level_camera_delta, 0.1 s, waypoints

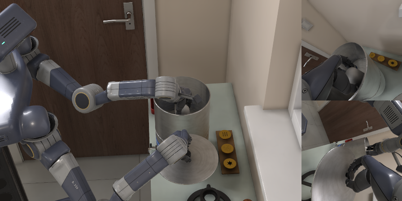R 53 1268 1055, 47 87 17, -34 0 94, 24, tips 16 27 124, 24 64 125, 6 66 124, -10 43 56, -22 41 51. L 53 1275 1268, -1 100 1, -42 1 -91, 54, tips 15 -12 125, 24 -81 125, 7 -81 125, -10 -41 66, -21 -40 59. Base. Camera 1569, -4 69 72, 100 5 0

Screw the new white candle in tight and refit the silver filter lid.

R499499500500500500486t500515496i499497499m499489495r500500500l500500500 L499500500500512500473t500488500i500512500m500512500r500500500l500501500 B500500500
